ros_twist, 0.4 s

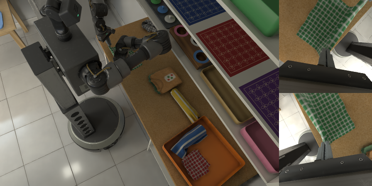R 332 -30 951, 14 26 -96, 94 -35 4, 2. L 351 175 950, 13 -23 -96, -94 -35 -4, 2. Base. Camera -63 -752 2175, 27 35 -90, 82 -57 2

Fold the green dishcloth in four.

right_twist: {linear: {x: 0.076, y: 0.000, z: 0.009}, angular: {x: 0.12, y: -0.05, z: -0.26}}
right_gripper: {position: 0.000}
left_twist: {linear: {x: 0.071, y: 0.000, z: 0.009}, angular: {x: -0.11, y: -0.05, z: 0.33}}
left_gripper: {position: 0.000}
cmd_vel: {linear: {x: 0.000, y: 0.000}, angular: {z: 0.000}}
